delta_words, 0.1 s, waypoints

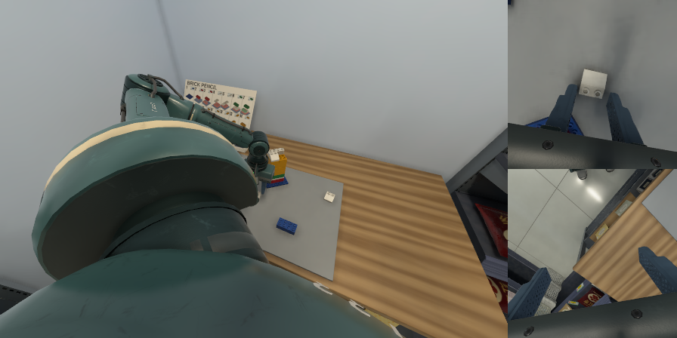R 326 185 -14, 0 100 0, -50 0 87, 110. L 12 522 442, -1 100 0, -94 -1 35, 38. Base. Head 60 43. Camera 573, 0 69 73, 100 0 0

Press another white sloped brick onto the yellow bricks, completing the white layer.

R right 0 L right 1 down 2 B500500500 E499500
